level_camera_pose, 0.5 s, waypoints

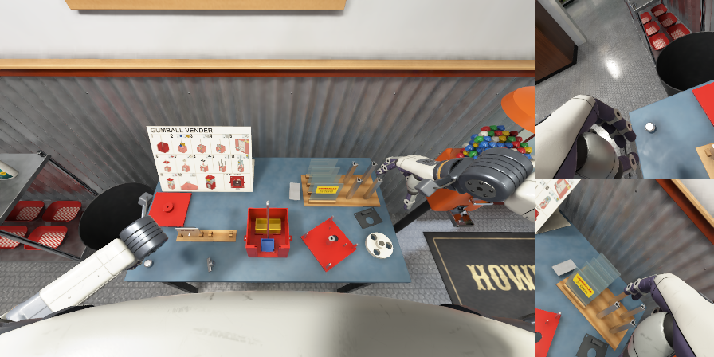R 343 497 307, 0 100 -1, -27 1 96, 96, tips 15 -12 123, 23 106 124, 6 106 125, -10 40 66, -21 39 60. L -358 652 183, 6 99 16, 98 -9 17, 12, tips 15 -33 124, 24 -60 126, 6 -60 125, -10 -40 66, -21 -39 59. Base. Head 0 56. Camera 866, 0 83 56, 100 0 0
R586624327500600499473501596096t500500500i500500500m500500500r500500500l500500500 L411663296506599516598491517012t500500500i500500500m500500500r500500500l500500500 B500500500 E500500

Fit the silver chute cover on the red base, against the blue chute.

R555651350500600500456500590096r500499500l499500501 L411663296506598516598491517012
